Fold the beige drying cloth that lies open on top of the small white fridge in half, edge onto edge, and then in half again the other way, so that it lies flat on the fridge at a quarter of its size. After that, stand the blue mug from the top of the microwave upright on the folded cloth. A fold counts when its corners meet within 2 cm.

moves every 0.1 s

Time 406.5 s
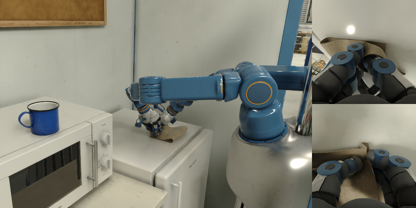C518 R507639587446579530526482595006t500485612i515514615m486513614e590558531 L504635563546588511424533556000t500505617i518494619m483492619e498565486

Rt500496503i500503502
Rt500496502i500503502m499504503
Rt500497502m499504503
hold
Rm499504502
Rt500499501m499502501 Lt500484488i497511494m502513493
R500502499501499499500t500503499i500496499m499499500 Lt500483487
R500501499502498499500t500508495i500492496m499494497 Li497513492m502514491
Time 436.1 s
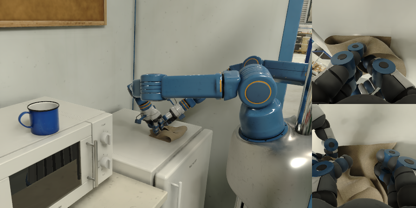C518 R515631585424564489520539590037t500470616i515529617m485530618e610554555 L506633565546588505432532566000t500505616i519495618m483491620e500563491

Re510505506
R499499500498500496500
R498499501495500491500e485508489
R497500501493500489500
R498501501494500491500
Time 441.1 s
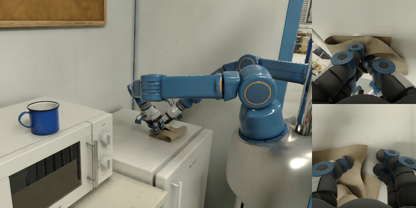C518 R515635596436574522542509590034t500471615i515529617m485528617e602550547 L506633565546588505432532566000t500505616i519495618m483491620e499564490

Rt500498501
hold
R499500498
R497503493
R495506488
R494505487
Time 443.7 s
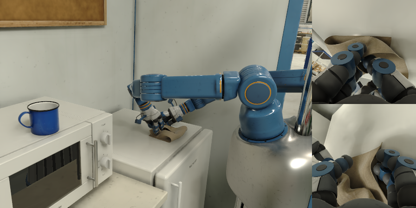C518 R512634590414550489529565570036t500470616i515529618m486528618e611569554 L506633565546588505432532566000t500505616i519495618m483491620e499564490

R496499494501502502500m499500500
R496499494501502502500
R498500497
hold
hold
hold
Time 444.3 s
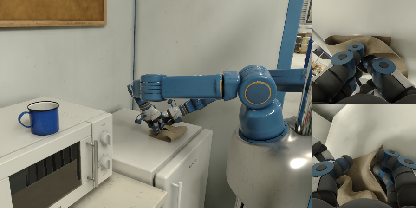C518 R511633589413549491529565570036t500470616i515529618m485528618e612567555 L506633565546588505432532566000t500505616i519495618m483491620e499564490

R499500498504500496500
R497501496508499493500
R496501495510498491500
R496502495510498491500
R496501495510499491500
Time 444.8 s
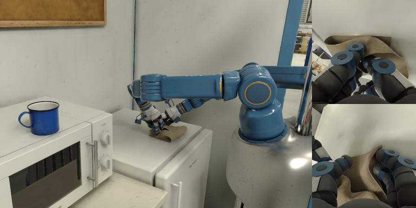C518 R509634587419558496534553578036t500470616i515529618m485528618e608561553 L506633565546588505432532566000t500505616i519495618m483491620e499564490

R497501495509499491500
R498500497
R499499499502500498500
hold
hold
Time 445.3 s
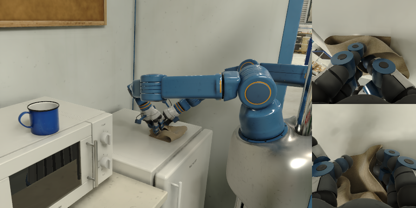C518 R508634586425566502538541583036t500470616i515529618m485528618e604557550 L506633565546588505432532566000t500505616i519495618m483491620e499564490

hold
Ri500508500
Ri500511501
Ri500511501
Ri500511501
Ri500510500
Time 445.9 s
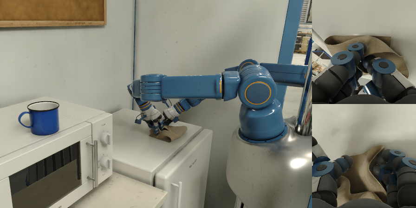C518 R508634586425566502538541583041t500470616i515538619m485528618e604557550 L506633565546588505432532566000t500505616i519495618m483491620e499564490

Ri500510499
Ri500509499
Ri500508499
hold
hold
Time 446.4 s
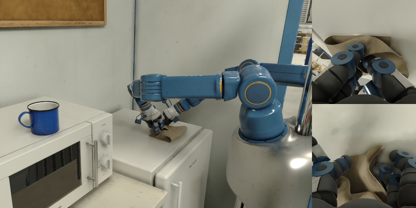C518 R508635586425566502538541583047t500470616i515551618m485528618e604557550 L506633565546588505432532566000t500505616i519495618m483491620e499564490

hold
Rt500508500
Rt500506502
Rt500507502
Rt500508501
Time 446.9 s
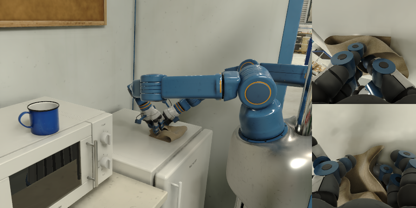C518 R508635586425566502538541583042t500476618i515552618m485528618e604557550 L506633565546588505432532566000t500505616i519495618m483491620e499564490

Rt500510499
Rt500508498
hold
hold
hold
R500501499506497498500 L499499499505502497500
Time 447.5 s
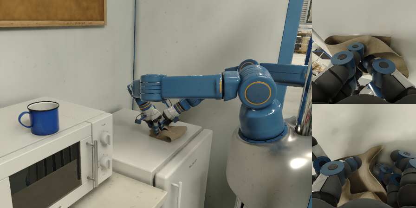C518 R508635586425566502538541583033t500485616i515552618m485528618e604557550 L506633565546588505432532566000t500505616i519495618m483491620e499564490

R500502497512493495500 L499499498509504495500
R500502495515492494500 L498499496511504494500
R500502495515492494500 L498499497511505494500
R501503496515492494500 L499500498510505494500
R501503497515492494500 L499500498510504493500
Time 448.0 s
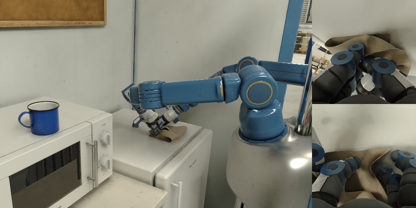C518 R508636584430571509529517594033t500485616i515552618m485528618e602553547 L505633564555582516440525576000t500504616i519495618m483491620e499569484

R501503497515492494500 L498499497509504493500
R501503496515492494500 L499500497508503494500
R502504497515493494500 L500500499505502496500
R501504498514493494500
R500502498509496496500
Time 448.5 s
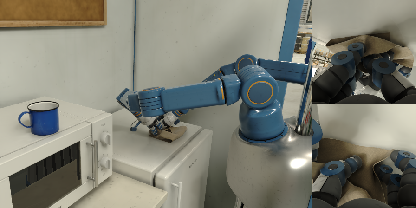C518 R509638582436574521513484598033t500485616i515552618m485528618e598550543 L504633563563574523447520583000t500504616i519495618m483491620e499574482

R500500499503499499500
hold
hold
R500500499
hold
R500498499
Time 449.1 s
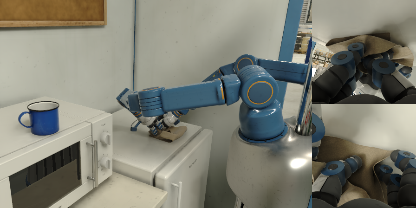C518 R509638582436574522512481597033t500485616i515552618m485528618e598550542 L504633563563574523447520582000t500504616i519495618m483491620e499574482

R499496500
R499496501
hold
hold
hold
Rt500504500m500496500
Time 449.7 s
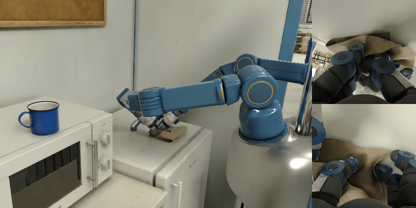C518 R509637582436574522512481597033t500485616i515552618m485528618e597549542 L504633563563574523447520582000t500504616i519495618m483491620e499574482

Rt500507498m500494501
hold
Rm500494501
Rm500494500
Rt500501499m500494500
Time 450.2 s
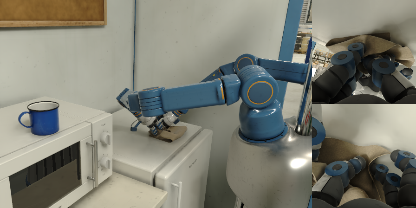C518 R509637582436574522512481597023t500492614i515552618m485521619e597549542 L504633563563574523447520582000t500504616i519495618m483491620e499574482

Rm500494500
Rm500494500
Rm500494500
Rm500494499
Rm500494499
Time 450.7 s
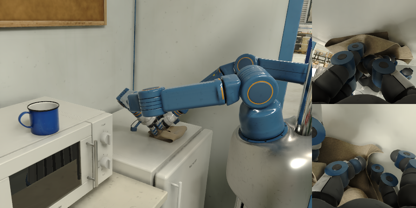C518 R509637582436574522512481597019t500492614i515552618m485514619e597549542 L504633563563574523447520582000t500504616i519495618m483491620e499574482

Rm500494499
Rm500494499
Rm500494499
Rm500494498
Rm500494498
Rm500494498
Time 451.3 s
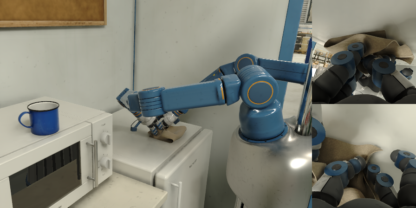C518 R509637582436574522512481597017t500491614i515552618m485509619e597549542 L504633563563574523447520582000t500504616i519495618m483491620e499574482

hold
Rm500494498
Rm500493497
hold
hold
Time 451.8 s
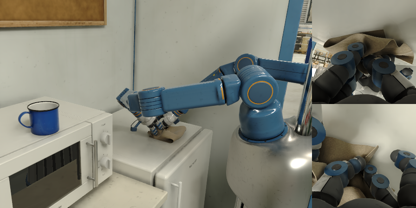C518 R509637582436574522512481597015t500491614i515552618m485505618e597549542 L504633563563574523447520582000t500504616i519495618m483491620e499574482

hold
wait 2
R501496501498500501500m500497498
R502492502496500503500
R503490503495500504500
R503490504494500503500m501500500
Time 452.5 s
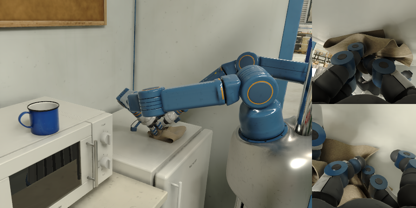C518 R509635583434573518513487598014t500491614i515552618m484502617e600548546 L504633563563574523447520582000t500504616i519495618m483491620e499574482

R502489504495500503500m500501500
R501490503495500503500
hold
R500498500
hold
